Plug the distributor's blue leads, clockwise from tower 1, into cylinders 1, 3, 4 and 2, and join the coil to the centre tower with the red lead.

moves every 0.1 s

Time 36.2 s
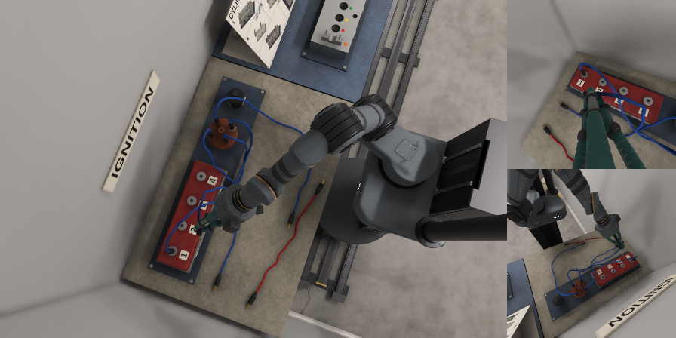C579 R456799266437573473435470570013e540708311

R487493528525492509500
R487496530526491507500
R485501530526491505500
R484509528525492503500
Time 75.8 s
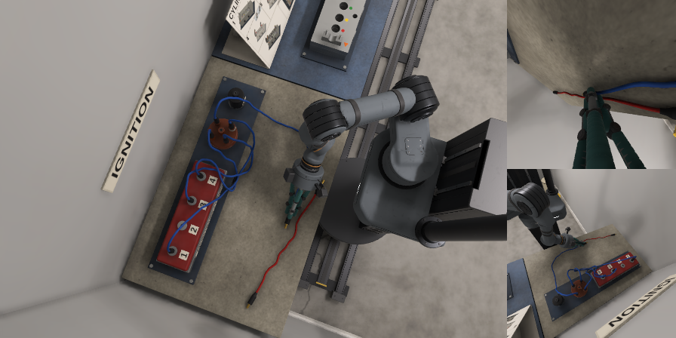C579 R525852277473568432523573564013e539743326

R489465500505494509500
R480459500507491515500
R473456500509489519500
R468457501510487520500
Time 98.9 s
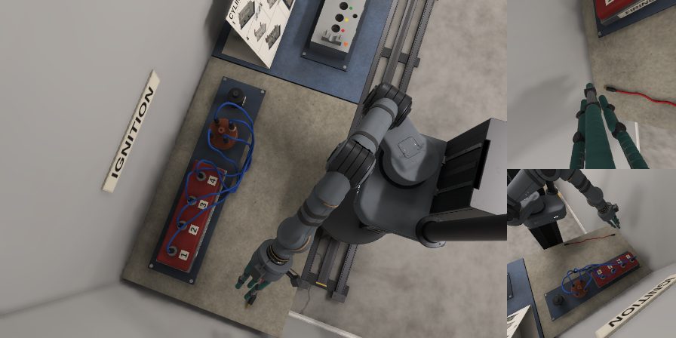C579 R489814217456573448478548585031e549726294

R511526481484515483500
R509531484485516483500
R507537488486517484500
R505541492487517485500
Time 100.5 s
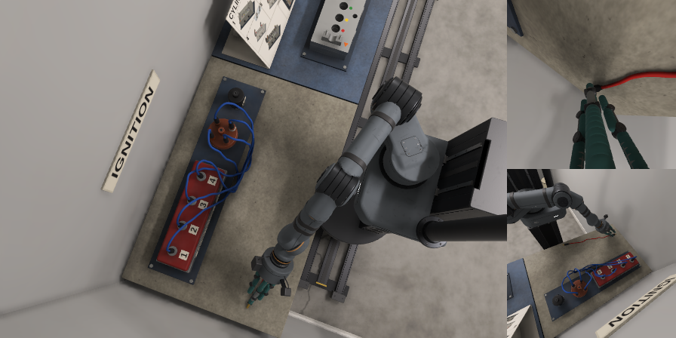C579 R494850209460568438537573557031e548758288

R503510501497499501500
R501509501
R500506500
hold
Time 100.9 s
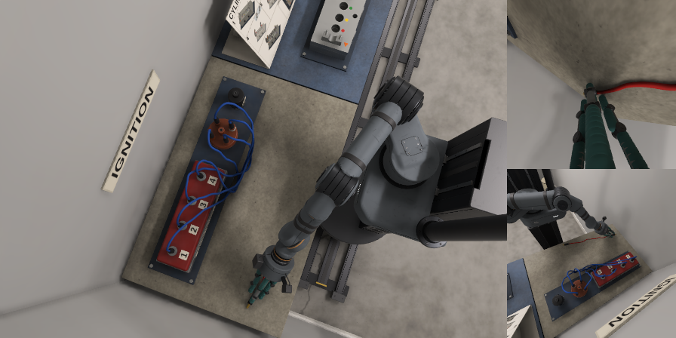C579 R494853209460566436536575556031e548762289

R500501500
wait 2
R500501500500500500469
R500502500
hold
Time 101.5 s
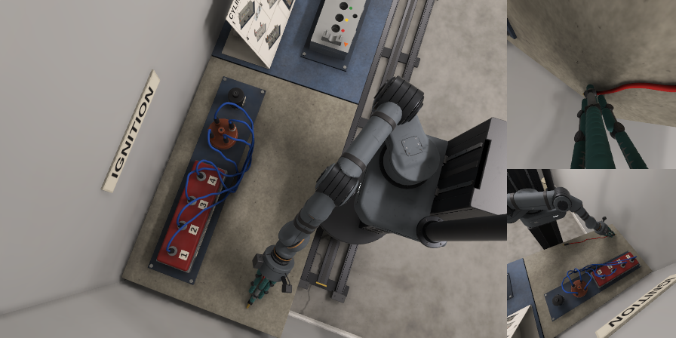C579 R494854209460566436536575556021e548762289

hold
hold
hold
hold
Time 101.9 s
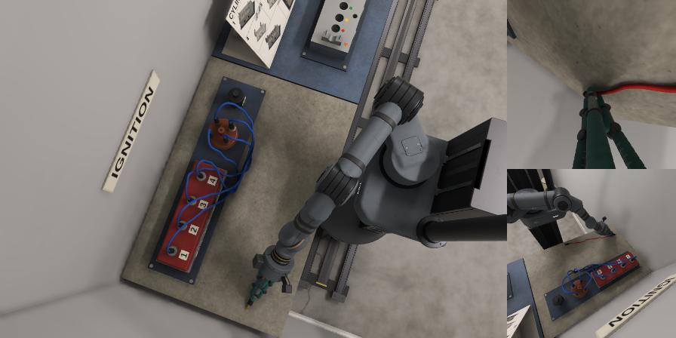C579 R494854209460566436535575556014e548763288

hold
hold
hold
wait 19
R500498501500500501500
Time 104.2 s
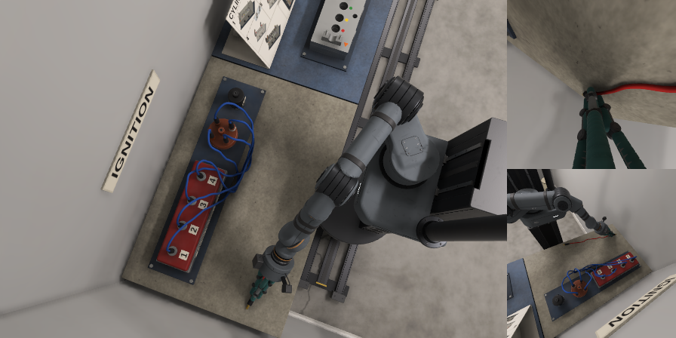C579 R494854209460566436535575556013e548762288

R499488503501499502500
R498475507503497504500
R496464516507494507500
R493458525510490510500
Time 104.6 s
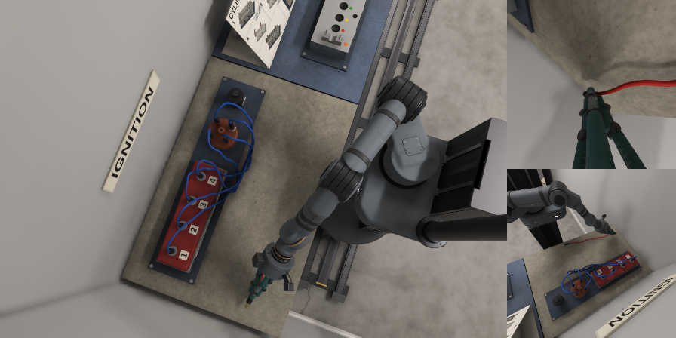C579 R494846211459566437530575559013e550753291

R491456533512487512500
R489457539515486513500
R489458543517486514500
R489459546519486514500
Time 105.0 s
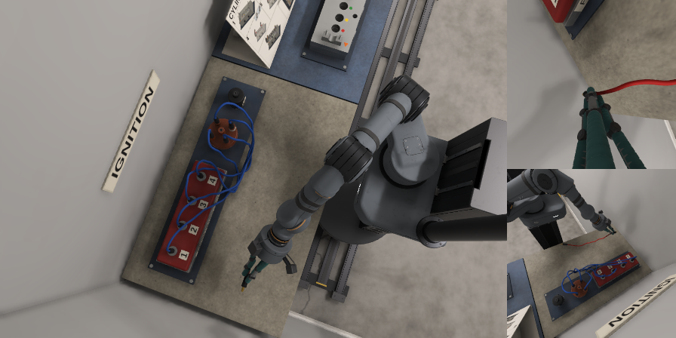C579 R489825229457570444500562578013e551732301

R489462547521487514500
R489465547523489514500
R491468547524491513500
R492470546526492512500
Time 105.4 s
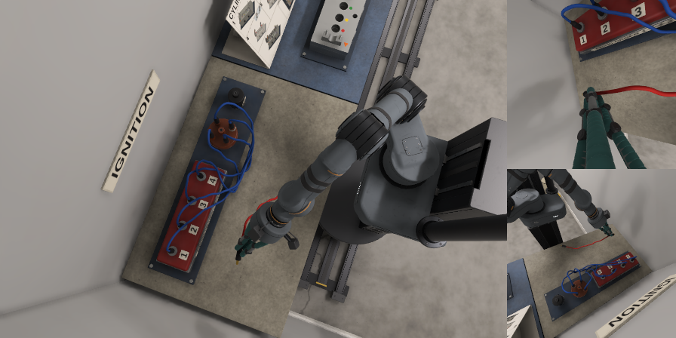C579 R486809250450577460475532592013e555715310

R492473546527494512500e512475510
R492476547527496511500
R492478548527498510500
R493480550528499508500
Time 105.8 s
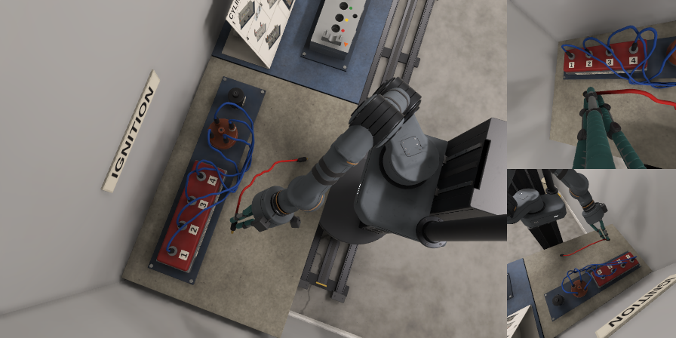C579 R483800268441579483466495594013e560706314

R491482554529499506500
R489484557529499504500
R488487561528498500500
R487491564526496497500
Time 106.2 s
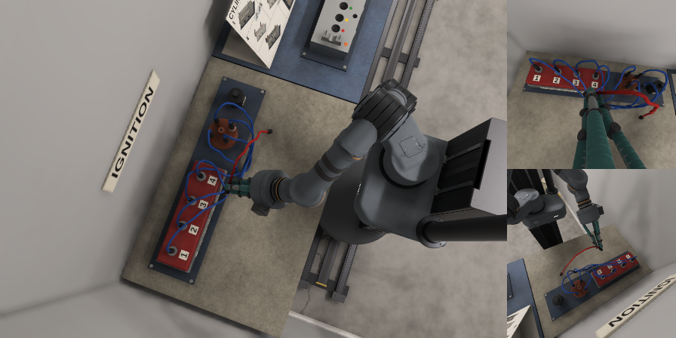C579 R479792295437575517464452580013e560703317

R486495564523493495500
R485499564520489494500
R486504563518486494500
R487510561516484494500
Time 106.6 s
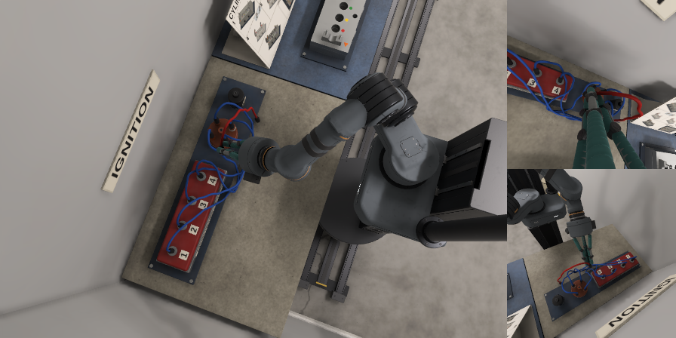C579 R473791323439574530448435555013e558702326

R489521555513482494500
R490532547510482494500
R494540532506485495500
R497542517503489497500
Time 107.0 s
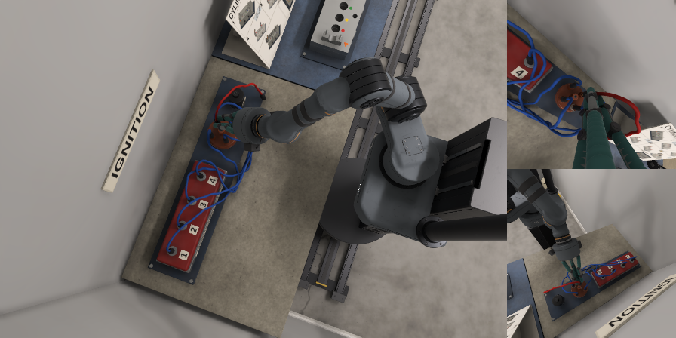C579 R469804343439575526431433529013e554707335

R500535505501494498500
R501525499
R501513498
R500504499
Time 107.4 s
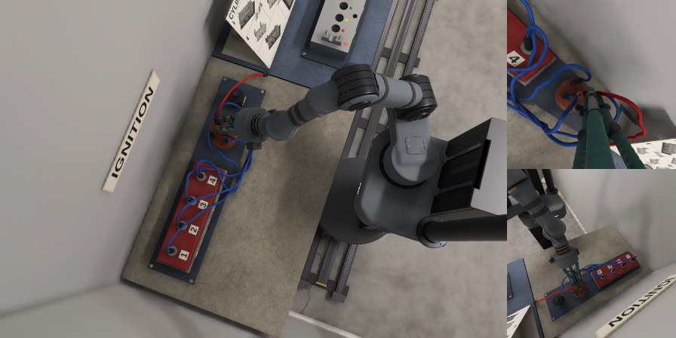C579 R469815345439575523429434524013e551715336

hold
hold
hold
hold
hold
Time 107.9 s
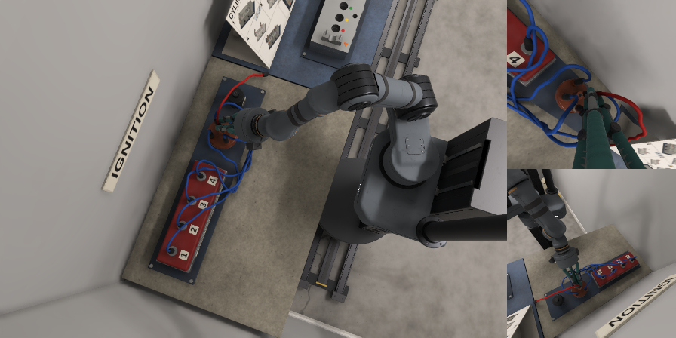C579 R469815345439575523429434525013e551715336

hold
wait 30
R501502500500500501500
R501505500
R502506499
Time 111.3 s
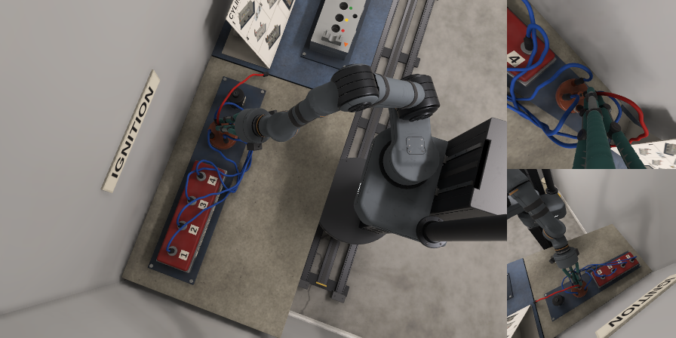C579 R469816345438575523429434525013e552716336

R501505499
R500505500
R500506500
R501506500
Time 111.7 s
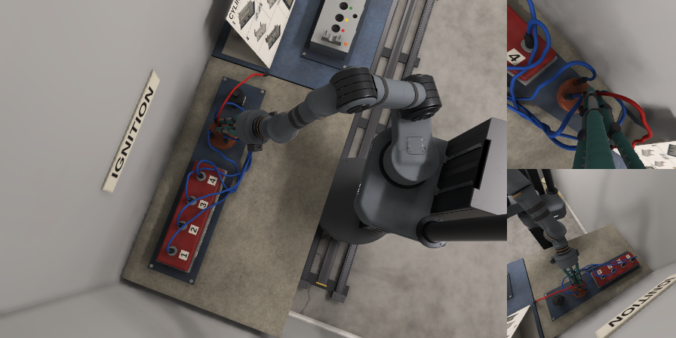C579 R470819344438575523429434525013e551718336

R501505500
R500505500
R500507500
R500509500
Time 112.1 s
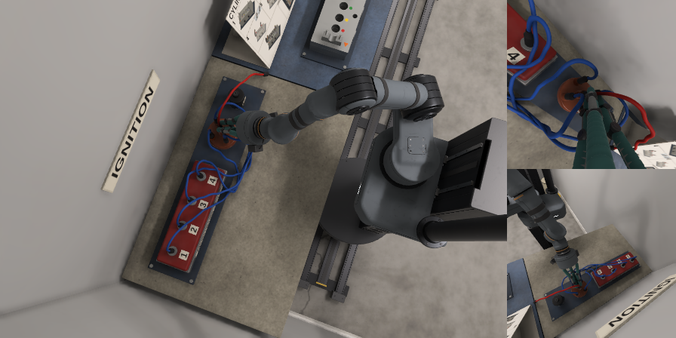C579 R470821344437575523430433525013e551719335

R500509500
R501508499
R502511499500499499500
R502513499
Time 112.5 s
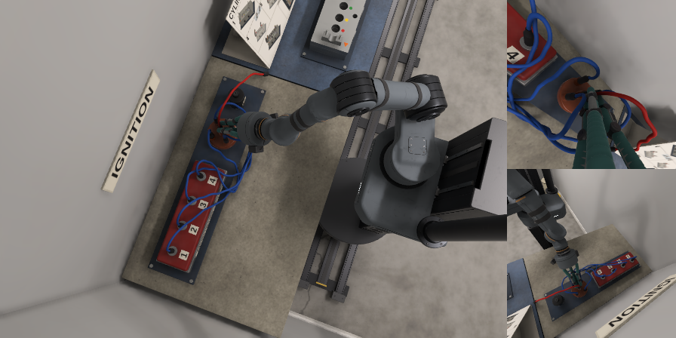C579 R470821344436573524431432524013e552721335

R502514500
R502516500
R502515500
R503517499
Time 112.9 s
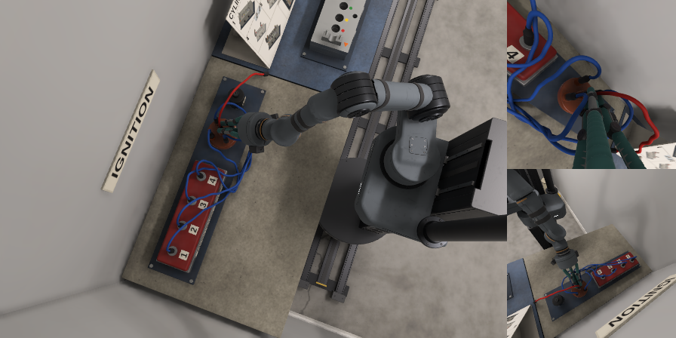C579 R470822344435572524432431524013e552723335

R503520499
R503522499
R504525499
R504527499
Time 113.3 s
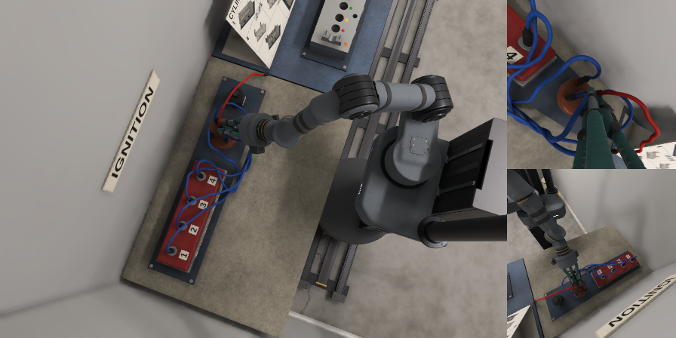C579 R470823344434571524434429524013e553724334

R497502500500500499500
hold
hold
R498503500
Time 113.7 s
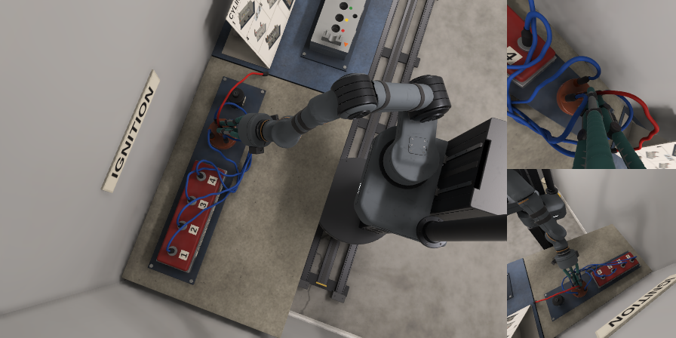C579 R469822344434571525433429524013e553724334

hold
hold
R498500500
R498497500
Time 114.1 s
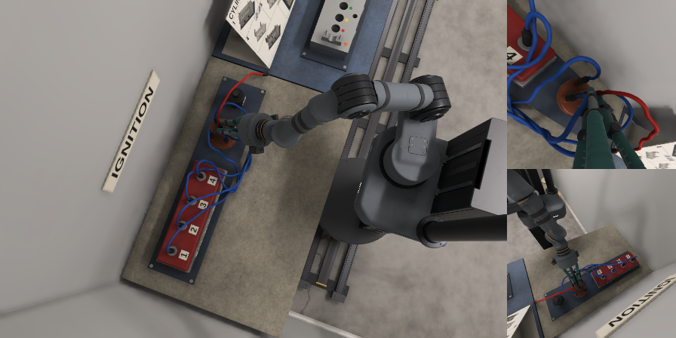C579 R469822344434571525433430524013e553724334

R498496500
hold
hold
hold
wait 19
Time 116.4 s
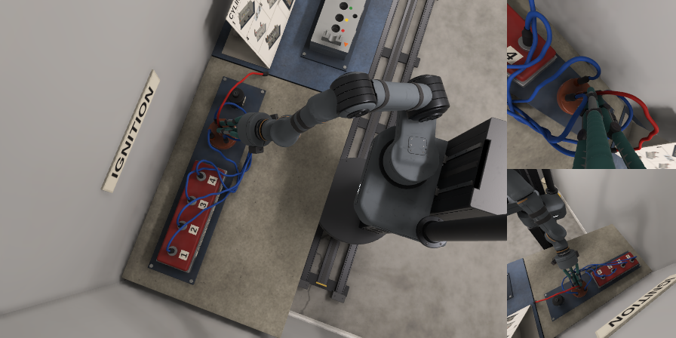C579 R469822344435572524432431524013e553723335

hold
hold
hold
hold
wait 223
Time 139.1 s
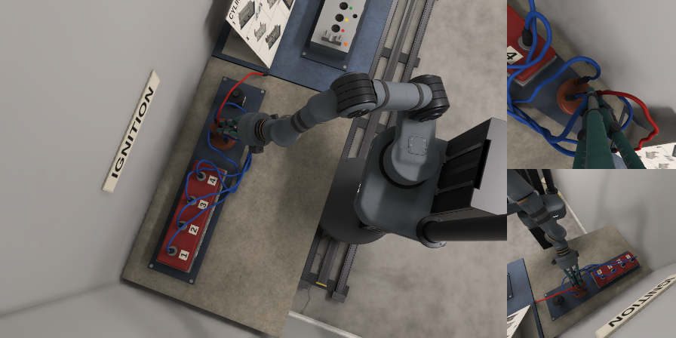C579 R469822344435572524432431524013e553723335

hold
hold
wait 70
R499496500500500501518
R500494499
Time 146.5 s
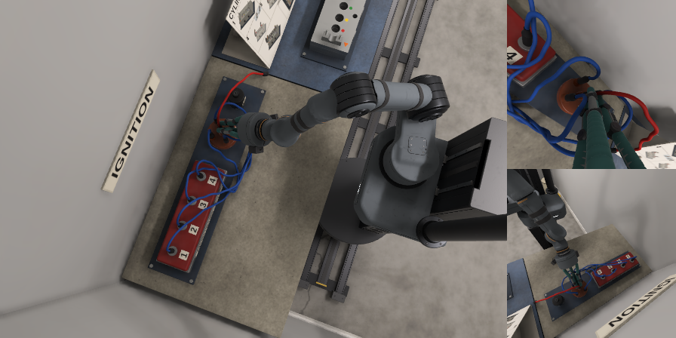C579 R469822345435572524433430524016e553723335

R508490497500500501500
R516484494
R525474492
R533467491
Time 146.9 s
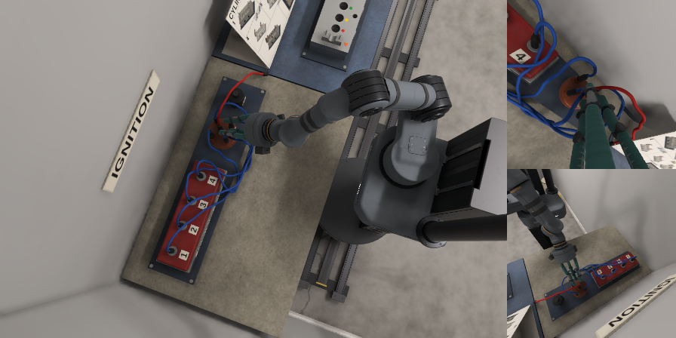C579 R476814342434571524433429524031e560716334

R541465493502500500500
R547469498504500499500
R550483511506502496500e531474503
R551498526508504493500
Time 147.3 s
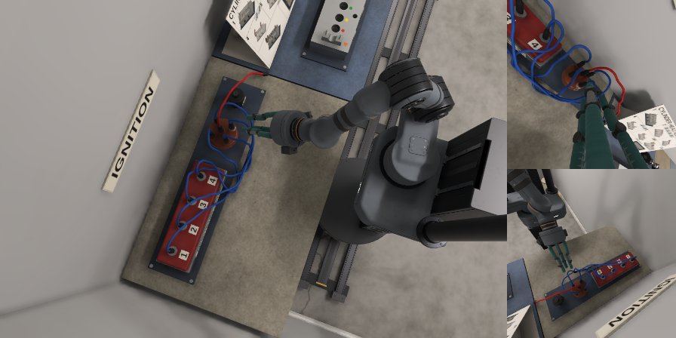C579 R496802342435570528432429521031e576703333

R546513536511505491500
R541523542513506489500
R535530545513507488500
R528534547513507487500
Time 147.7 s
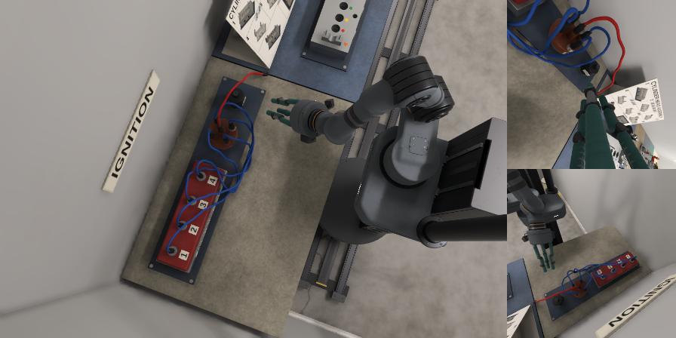C579 R514810359448573545424437515031e576704334

R519537548512506487500
R509539548510506488500
R498539546507505490500
R488538543505503493500
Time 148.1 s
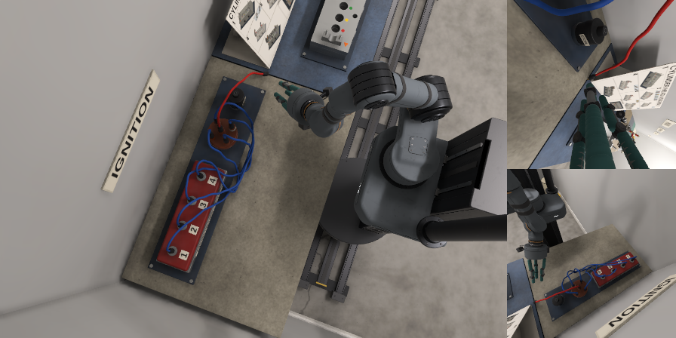C579 R518827379466573559415449513031e559716338

R482534538503501495500
R481529531502500497500
R484521522
R488514514
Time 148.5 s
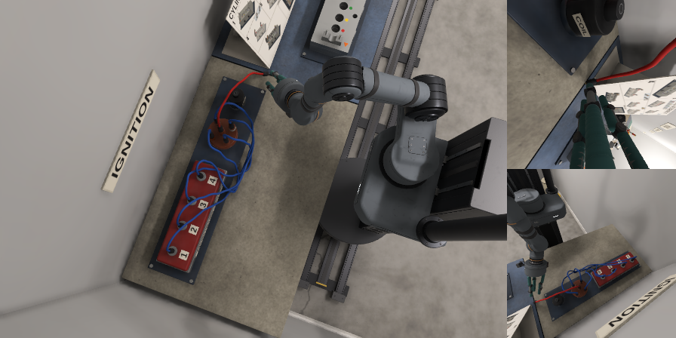C579 R511840393471573562412454513031e548729347

R493507507
hold
hold
hold
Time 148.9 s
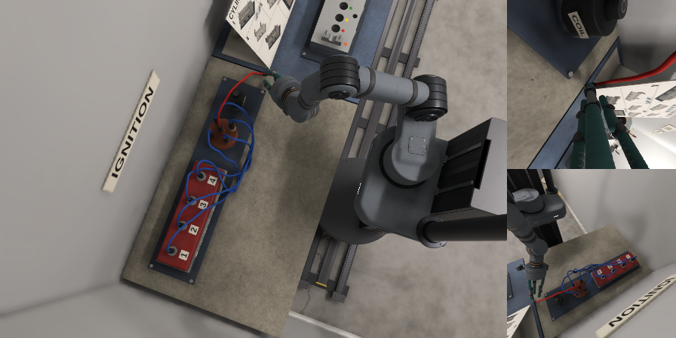C579 R510841395470572562412453512031e547731349

hold
R498502502
R496504504
R495506505
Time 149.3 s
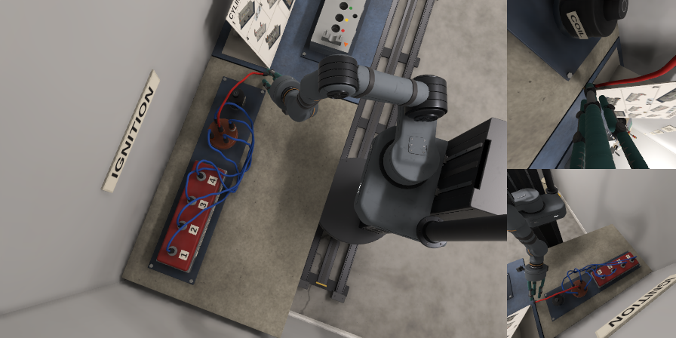C579 R508842396470572562412453512031e546732350

R494508506
R494508507
R495507507
R496505506
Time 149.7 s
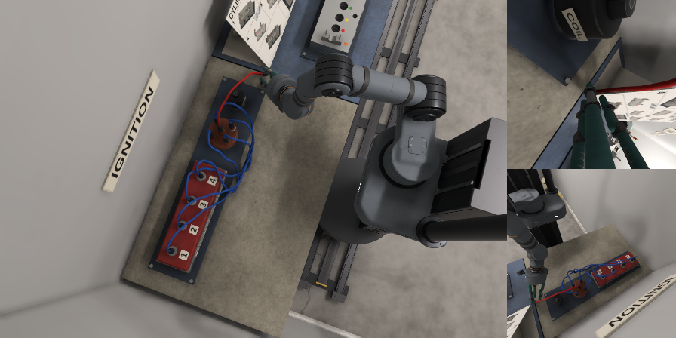C579 R506846399470572562412453513031e544736352

R497503504
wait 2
R500500500
hold
R500500500500500500469
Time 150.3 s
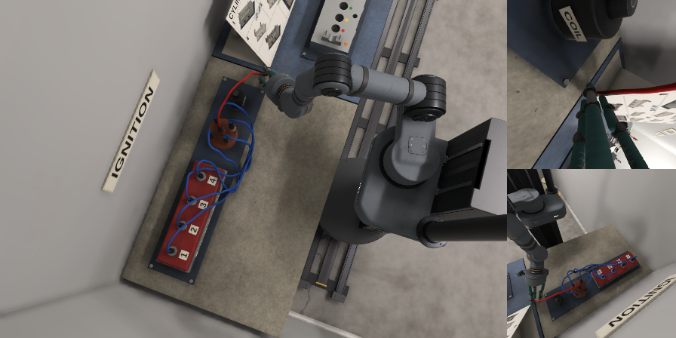C579 R505846400470572562412453512031e544737353

hold
R501500500
hold
hold
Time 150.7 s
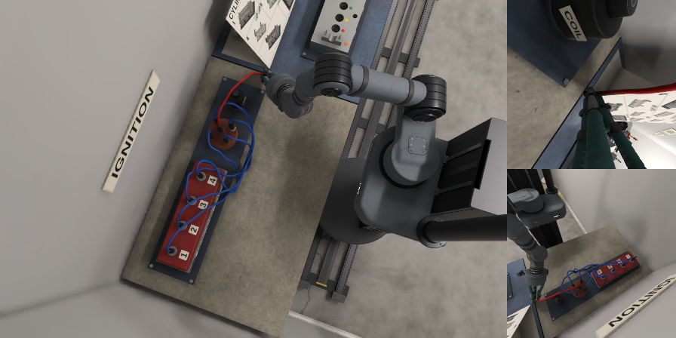C579 R506846400470572562412453512015e544737353

hold
hold
hold
hold
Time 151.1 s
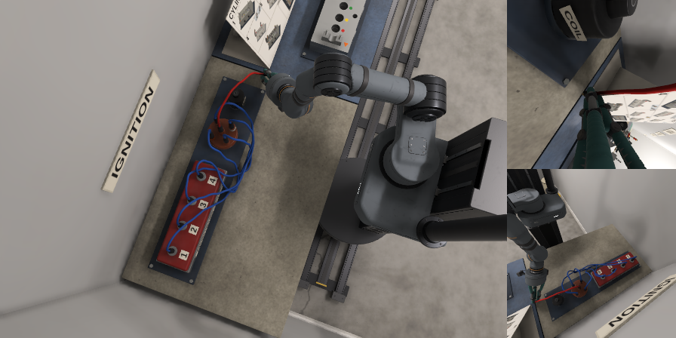C579 R506846400470572562412453512014e544737353

hold
hold
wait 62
R500489500499500500500
R499476499499500501500
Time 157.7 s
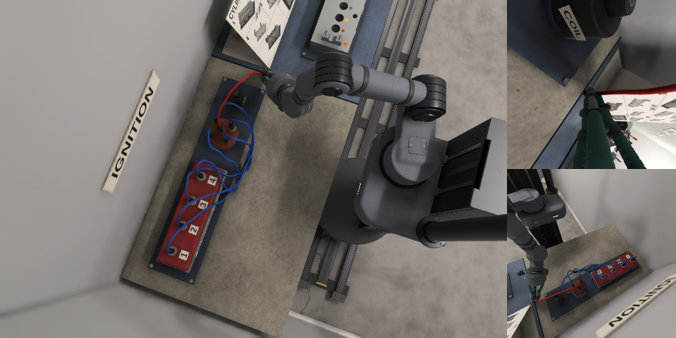C579 R506845400470573562412453512013e545735353

R498463498498499503500
R497454497496499505500
R496447495494499506500
R494444493493498508500
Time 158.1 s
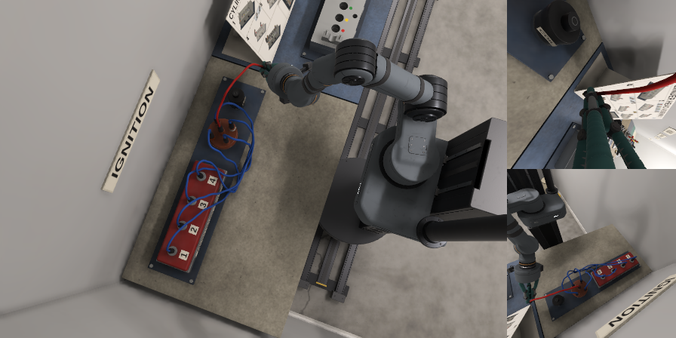C579 R505825398464574557416448514013e556718354

R492443491493497510500
R490443488492497511500
R484446483490496512500
R477451477489495513500
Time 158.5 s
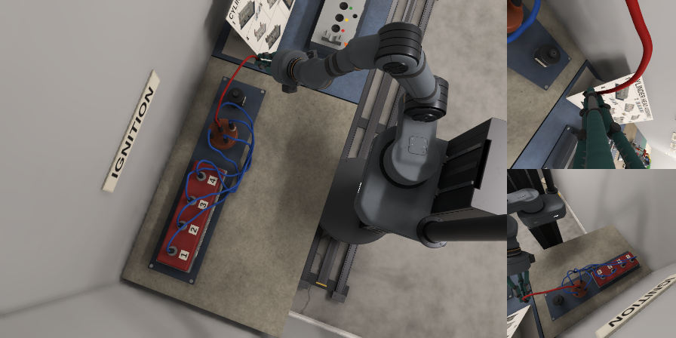C579 R500801393449573545424437517013e575702353

R469465469489494512500
R465483465490494510500
R467511470491496505500
R474536479493498499500
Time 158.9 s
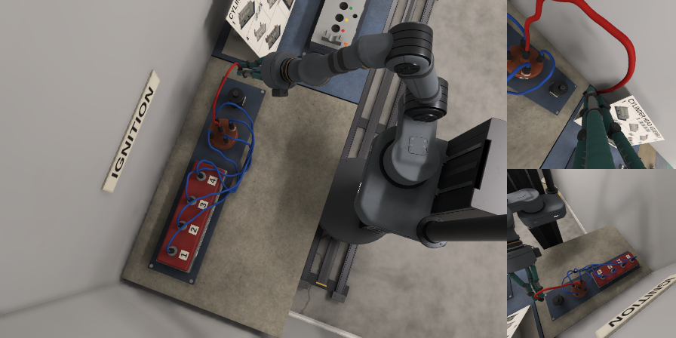C579 R486794380437571531432430523013e575702352

R484545490495500497500
R493544497496501497500
R499534499
R501523500
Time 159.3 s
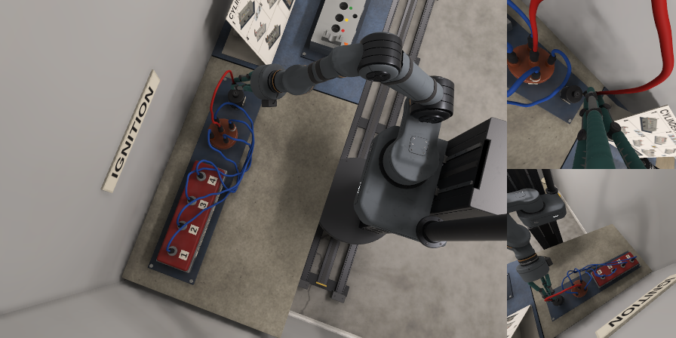C579 R482812377440575527430434527013e566713352

R502513500
hold
hold
hold
